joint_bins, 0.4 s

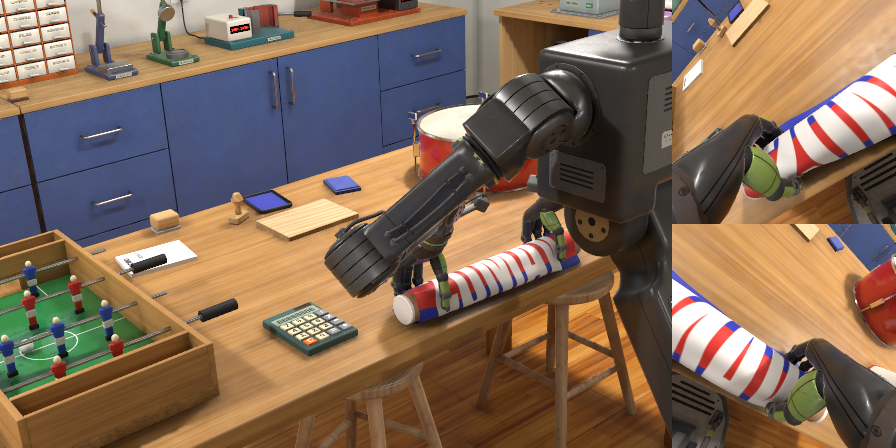R joints 30 47 -71 126 21 -83 75, 321 -150 27, -25 1 -97, 97 -3 -25, 63, tips 16 9 124, 21 80 126, 4 93 125, -13 81 122, -27 81 109. L joints 31 47 -69 124 23 -81 69, 332 156 27, -25 2 -97, -97 4 25, 53, tips 17 -9 124, 21 -77 125, 4 -78 125, -13 -79 122, -27 -78 109. Torso joints 456. Base. Camera -843 1207 851, 75 -54 -39, -60 -79 -6

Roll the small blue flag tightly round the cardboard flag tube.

128 127 128 129 127 126 129 225 128 123 128 128 133 129 128 132 128 129 131 128 129 133 126 128 127 128 130 128 126 129 221 127 148 129 128 108 129 129 111 129 128 113 128 128 114 127 128 128 128 128
